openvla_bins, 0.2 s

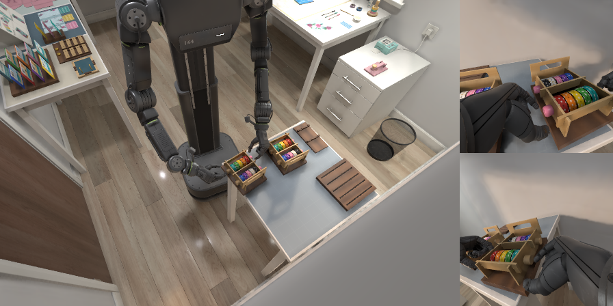R -36 76 1074, 69 -16 70, 59 68 -43, 21, tips 12 16 104, 13 62 105, 6 36 62, -8 34 56, -18 33 50. L 106 6 1117, -48 72 51, -58 -69 43, 21, tips 12 -16 104, 13 -63 105, 5 -37 62, -8 -34 56, -18 -33 50. Base. Camera 986, 1 -54 -84

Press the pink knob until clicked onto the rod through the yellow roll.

128 128 128 128 128 128 66 128 128 128 128 128 128 128 128 128 128 128 128 128 128 128 123 122 131 128 128 128 68 128 128 128 128 128 128 128 128 128 128 128 128 128 128 128 128 128 128
